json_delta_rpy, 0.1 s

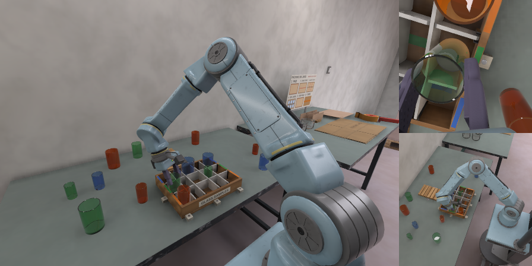R 497 85 84, -31 -16 -94, -47 88 1, 44. Base. Camera -4 315 476, 76 -54 -35, -58 -82 1

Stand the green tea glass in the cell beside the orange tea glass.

{"arm": {"position": {"x": 0.2, "y": -0.5, "z": -3.3}, "grip": 0.48}}
